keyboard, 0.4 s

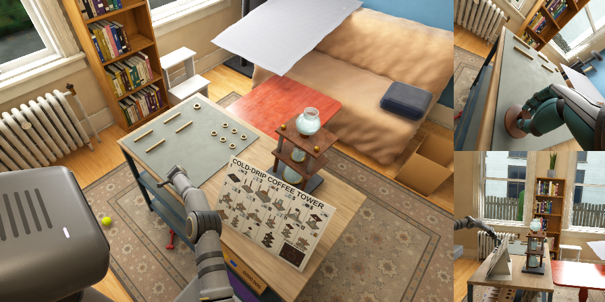R -226 1006 697, 0 100 0, -13 -1 99, 15, tips 13 25 105, 18 52 106, 3 52 105. Base. Camera 1063, -1 75 66, 100 1 0

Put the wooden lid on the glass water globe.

> d52 r58 s27 e3 x15 thumb 0 3 -1 index 1 -2 -1 middle 0 -1 -1
